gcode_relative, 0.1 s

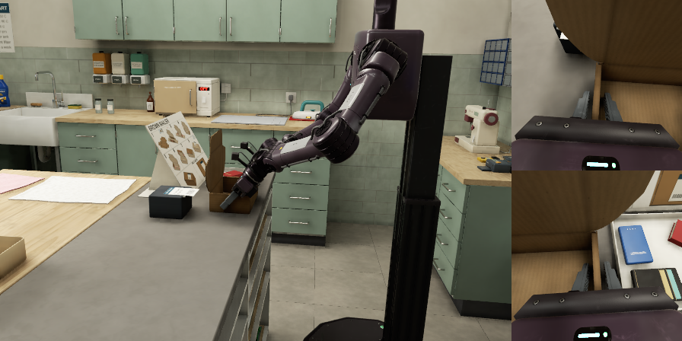R 535 -60 24, 66 -5 -75, 0 -100 8, 26. L 534 151 31, 67 3 -74, 1 -100 -4, 26. Base. Camera 253 1525 517, 13 -96 -26, -99 -13 2

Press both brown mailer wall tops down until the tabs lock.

T1 G91 G1 X0.5 Y-0.1 Z7.8 A1.4 B0.2 C0.0 S26.3
T2 G91 G1 X0.5 Y0.1 Z-0.3
